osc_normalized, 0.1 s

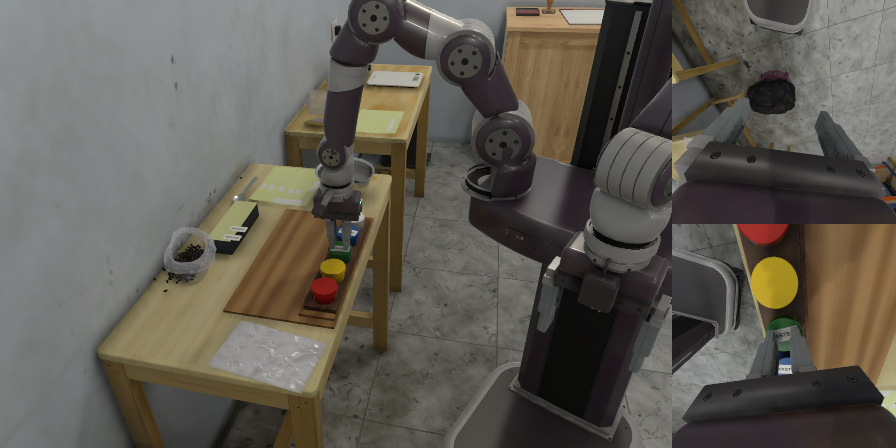R 200 -466 66, 0 0 -100, 45 -89 0, 20. L 404 90 280, 0 0 -100, 0 100 0, 94. Base. Camera 934 162 755, -63 -55 -55, -63 77 -4

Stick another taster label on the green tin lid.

[0.002, -0.001, -0.015, 0.000, 0.000, 0.000, 0.57, 0.000, 0.000, 0.000, 0.000, 0.000, 0.000, -1.00, 0.000, 0.000, 0.000]
